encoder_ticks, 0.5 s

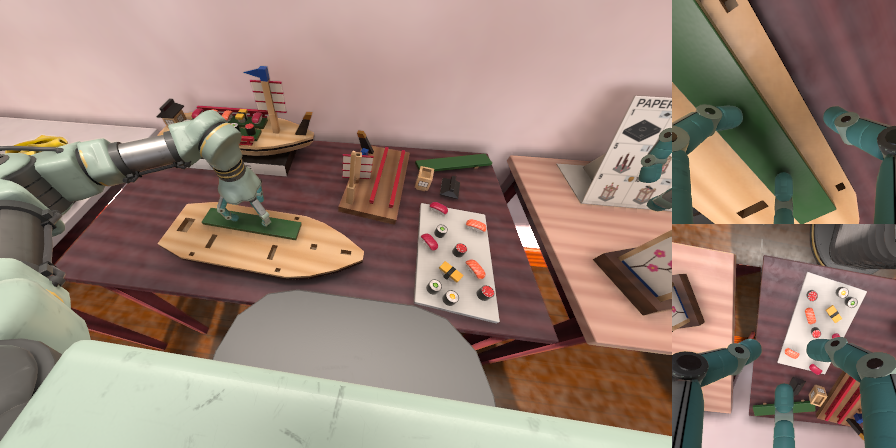R joints 125 69 -93 110 -128 150 94, 368 -389 361, 0 0 -100, 34 94 0, 46, tips 0 -31 147, 27 16 147, -27 16 147. L joints 76 55 -84 111 -135 103 20, 467 283 83, 7 0 -100, 100 -6 7, 78, tips 0 47 147, 42 -24 145, -40 -23 145. Torso joints 361. Base. Camera 94 8 587, 58 8 -81, 14 -99 0
3471,2830,995,3296,587,3752,3116,46,0,-31,147,27,16,147,-27,16,147,2914,2673,1097,3311,514,3222,2277,78,0,47,147,42,-24,145,-40,-23,145,361,0,0,2048

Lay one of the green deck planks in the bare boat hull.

3474,2831,994,3297,586,3754,3114,46,0,-30,146,27,16,146,-27,16,146,2920,2687,1102,3326,519,3222,2277,76,0,47,147,37,-23,148,-41,-23,148,361,0,0,2048
